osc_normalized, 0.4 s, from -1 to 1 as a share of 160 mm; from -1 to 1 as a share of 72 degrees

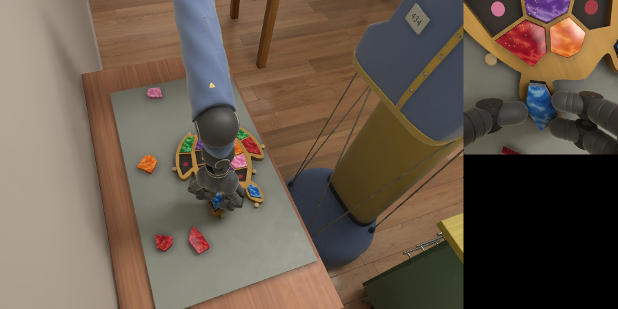R 691 19 909, -2 2 -100, -80 60 3, 23, tips 0 -25 159, 15 20 160, -15 20 160. Camera 886 384 1813, -28 -46 -84, -91 42 8

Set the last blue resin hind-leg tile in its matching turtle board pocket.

[0.002, -0.001, -0.061, 0.000, 0.000, 0.000, 0.90, 0.000, 0.000, 0.000, 0.000, 0.000, 0.000, 0.000, 0.000, 0.000]
